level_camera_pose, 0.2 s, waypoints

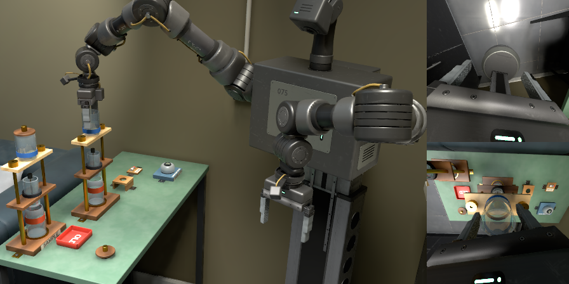R -387 528 1475, 0 100 0, 4 0 100, 76. L 196 619 1001, 0 100 0, -74 0 68, 110. Base. Camera 853, 1 37 93, 100 -3 0
R403632619500600500504500600076 L549655500500600500426500568110 B500500500

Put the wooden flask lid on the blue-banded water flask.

R403618618500600500505500600076
